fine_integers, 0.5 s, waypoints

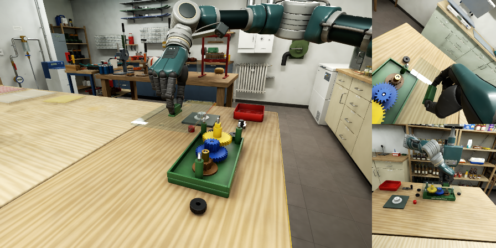R 580 -76 156, -1 1 -100, -1 100 1, 18, tips 16 24 124, 17 69 125, 6 44 63, -10 41 57, -22 41 52. Base. Camera 383 331 290, 35 -86 -37, -93 -38 -1
58003,-7640,15644,107,-31343,-88,1757,1556,2414,12412,1653,6911,12531,622,4429,6329,-1009,4137,5668,-2164,4101,5154,0,0,0

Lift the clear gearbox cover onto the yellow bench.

64815,-7655,6752,86,-31382,-46,298,1725,4619,11737,1892,4577,11764,622,4529,6229,-1009,4337,5568,-2164,4201,5054,5,10,3
